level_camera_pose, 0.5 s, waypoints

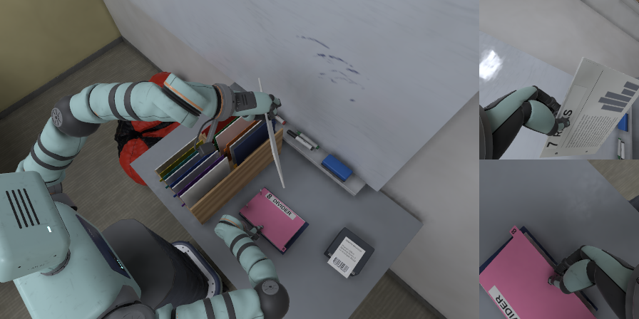R -5 1091 257, 66 52 54, -26 84 -48, 0, tips 15 34 104, 19 44 106, 3 42 105. L 19 500 353, 27 91 33, -94 32 -11, 0, tips 13 -33 104, 17 -44 105, 3 -45 104. Base. Camera 1872, -7 89 45, 100 8 0
R499773314566552554474584452000t500500500i500500500m500500500 L505625338527591533406532489000t500500500i500500500m500500500 B500500500

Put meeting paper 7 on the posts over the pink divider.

R498773314551569551452573451000t501497500i500503500m499501499 L505625339527591533406532489000t502485494i499510496m500505498
